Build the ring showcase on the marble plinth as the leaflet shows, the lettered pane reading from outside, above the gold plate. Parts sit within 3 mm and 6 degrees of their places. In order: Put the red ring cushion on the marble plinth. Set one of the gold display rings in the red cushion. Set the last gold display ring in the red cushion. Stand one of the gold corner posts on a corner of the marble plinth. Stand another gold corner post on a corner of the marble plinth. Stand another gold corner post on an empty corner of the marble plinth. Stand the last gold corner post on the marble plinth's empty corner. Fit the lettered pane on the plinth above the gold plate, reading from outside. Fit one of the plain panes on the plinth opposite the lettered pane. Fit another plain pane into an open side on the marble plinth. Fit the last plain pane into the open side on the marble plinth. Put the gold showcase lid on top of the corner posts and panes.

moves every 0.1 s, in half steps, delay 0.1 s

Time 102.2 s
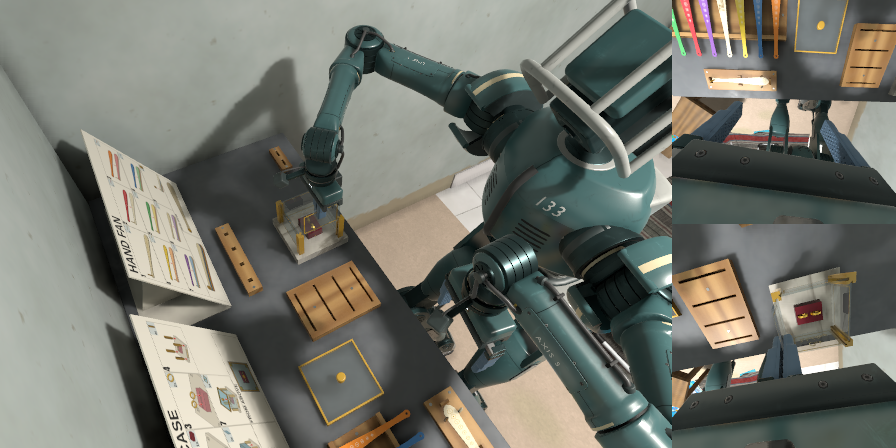C554 R502715411501600501449500586002e522653483 L560679327499600501467499594110e602634265

R500546500
R503546500
R500542500
R500534500
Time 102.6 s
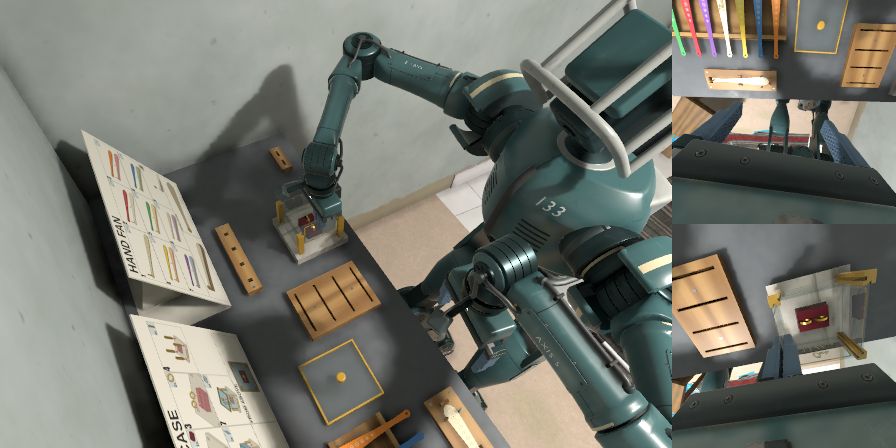C554 R502725411502600501449500586002e521657482 L560679327499600501467499594110e602634265

R500524500
R500516500
R500510500
R500506500
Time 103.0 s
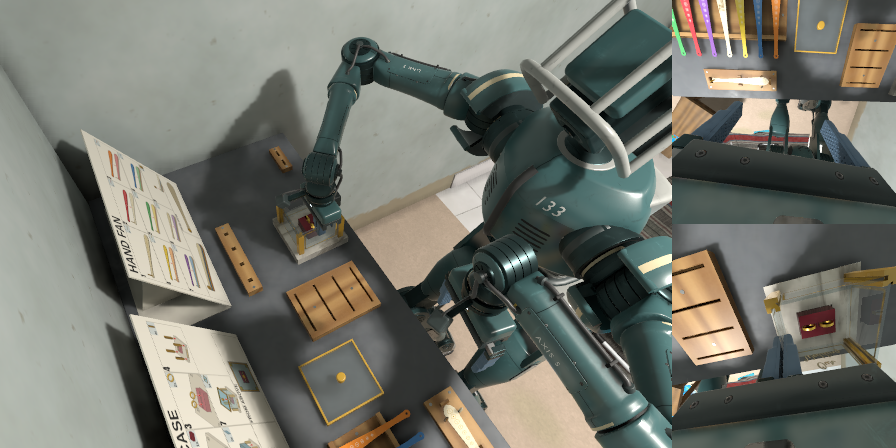C554 R502730411501600500449500586002e521659482 L560679327499600501467499594110e602634265

Re499492499
hold
hold
R500502500501500499513
